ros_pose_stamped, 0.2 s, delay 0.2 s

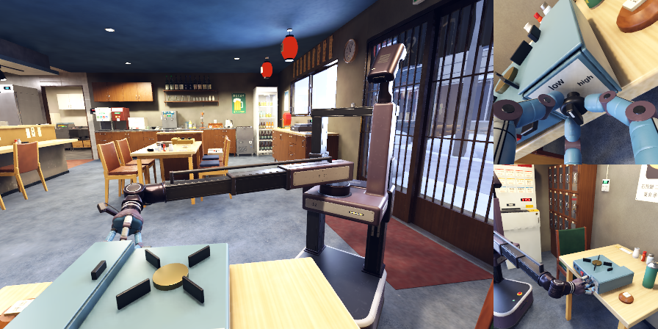R 961 -284 49, 58 74 -33, 4 -44 -90, 24, tips 0 -23 147, 16 10 144, -18 6 145. Camera 1202 343 398, -77 -60 -20, -61 79 -2
pose: {position: {x: 0.9615, y: -0.2843, z: 0.0487}, orientation: {x: -0.804, y: 0.144, z: -0.268, w: 0.511}}
gripper: {position: 0.0243}
thumb: {thumb_x: 0.0000, thumb_y: -0.0228, thumb_z: 0.1468}
index: {index_x: 0.0158, index_y: 0.0097, index_z: 0.1440}
middle: {middle_x: -0.0181, middle_y: 0.0062, middle_z: 0.1453}

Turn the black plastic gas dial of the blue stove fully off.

pose: {position: {x: 0.9577, y: -0.2852, z: 0.0485}, orientation: {x: -0.799, y: -0.174, z: -0.519, w: 0.250}}
gripper: {position: 0.0075}
thumb: {thumb_x: 0.0000, thumb_y: -0.0145, thumb_z: 0.1430}
index: {index_x: 0.0136, index_y: 0.0043, index_z: 0.1434}
middle: {middle_x: -0.0113, middle_y: 0.0102, middle_z: 0.1437}
